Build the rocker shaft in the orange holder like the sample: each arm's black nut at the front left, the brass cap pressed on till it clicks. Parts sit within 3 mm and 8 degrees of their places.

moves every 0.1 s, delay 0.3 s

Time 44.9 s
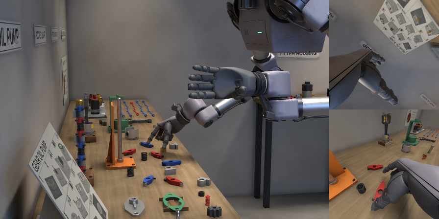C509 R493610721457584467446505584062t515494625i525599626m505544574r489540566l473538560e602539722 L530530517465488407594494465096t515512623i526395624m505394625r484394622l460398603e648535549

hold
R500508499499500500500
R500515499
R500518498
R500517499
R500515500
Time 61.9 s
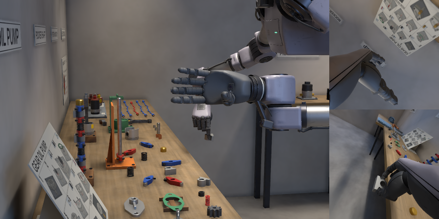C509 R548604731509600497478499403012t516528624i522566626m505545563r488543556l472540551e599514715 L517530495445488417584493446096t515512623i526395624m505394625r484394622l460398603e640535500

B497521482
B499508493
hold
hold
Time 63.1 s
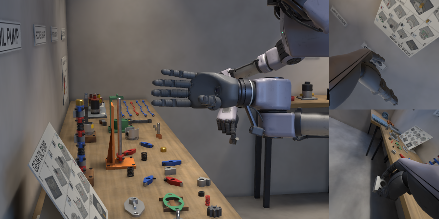C509 R568604714508600496465499406012t514528625i522566626m505545563r488543556l472540551e617514691 L507530485435488425576494435096t515512623i526395624m505394625r484394622l460398603e629535473

R495498500500502499500
R488496499501506498500
R477493498502512497500
R467490498502518495500
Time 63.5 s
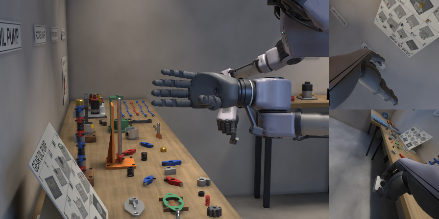C509 R568603714509600496464499407012t515528624i522566626m505545563r488543556l472540551e617515691 L507530484435488425576494435096t515512623i526395624m505394625r484394622l460398603e629535473

R459487498503522494500
R453484497504525494500
R453483496504526494500i499489497
R454483495504527495500t502513497i499487496
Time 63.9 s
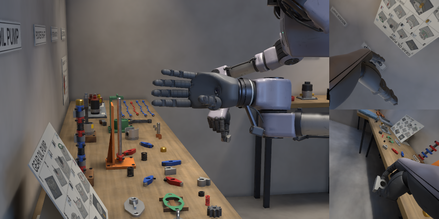C509 R555599713515599496443506418012t515528624i522566626m505545563r488543556l472540551e614515691 L507530484435488425576494435096t515512623i526395624m505394625r484394622l460398603e629535473

R454483495504528496500t502515496i498485495
R455482496504528497500t503517495i499483494
R457482496504527498500t503519494i498481493
R460482495505527498500t503521493i498479492
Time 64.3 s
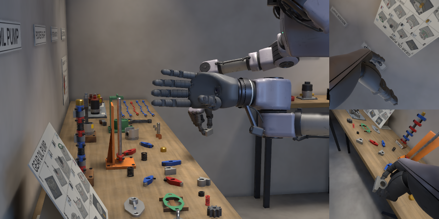C509 R538593712521598496420514442012t515528624i522565626m505545563r488543556l472540551e612517691 L507530484435488425576494435096t515512623i526395624m505394625r484394622l460398603e629535473

R462481494505528499500t504521493
R463481494504528500500
R465481495504528501500t505520494
R467481494504528502500
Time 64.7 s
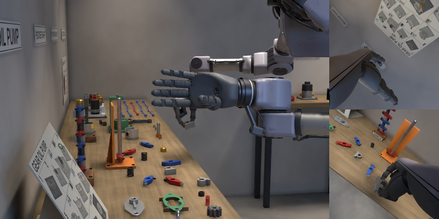C509 R518584709522597493403520484011t514529624i522565625m505545563r488543556l472540551e605526686 L507530484435488425576494435096t515512623i526395624m505394625r484394622l460398603e629535473

R468480493504528502500
R470481493504528502500
R472481493504527503500
R473482492504527504500
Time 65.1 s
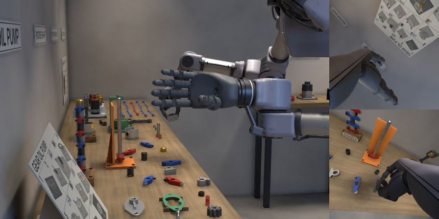C509 R505577707517598490404519520011t514529624i522565625m505545563r488543556l472540551e598533681 L507530485435488425576494435096t515512623i526395624m505394625r484394622l460398603e629535473

R474482492503527504500
R475482491503527503500
R475481491502528504500
R476482490502527504500
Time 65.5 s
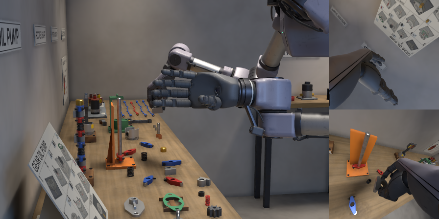C509 R493569704508599490419512557011t514529624i522565625m505545563r488543556l472540551e584542670 L507530484435488425576494435096t515512623i526395624m505394625r484394622l460398603e629535473

R476482490502527504500
R475481488502528504500
R474482487502527504500
R474483486502527504500
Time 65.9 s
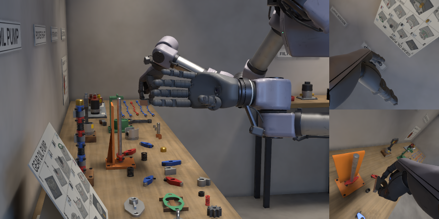C509 R481560700496600492452505587011t514529624i522565625m505545563r488543556l472540551e563545653 L507530485435488425576494435096t515512623i526395624m505394625r484394622l460398603e629535473

R476485487501524504500
R480487488501520504500
R485491492501514503500
R491495495501508502500
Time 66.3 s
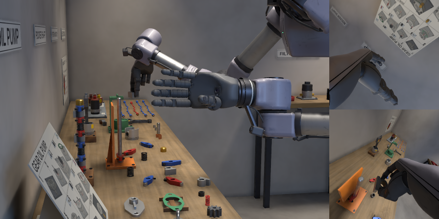C509 R470552694488599497488502599011t514529624i522565625m505545563r488543556l472540551e546540641 L507530484435488425576494435096t515512623i526395624m505394625r484394622l460398603e629535473

R495497497t505517495i498482494
R499499499500501500500t505511497i499488496
R500500500t504509498i499490497
hold
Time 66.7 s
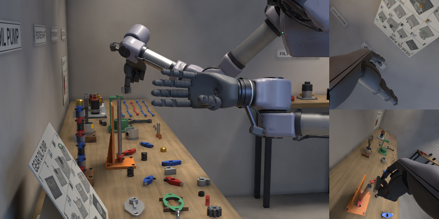C509 R465549692484599500502500600011t515529624i522565625m505545563r488543556l472540551e540536637 L507530484435488425576494435096t515512623i526395624m505394625r484394622l460398603e629535473

Ri499490497
Rt501510498
hold
hold
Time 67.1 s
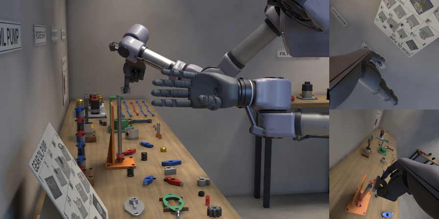C509 R465549692484599500503500600013t517527624i522565626m505545563r488543556l472540551e540536637 L507530484435488425576494435096t515512623i526395624m505394625r484394622l460398603e629535473

R491503499
R483505497501499501500
R483504496
R488505497
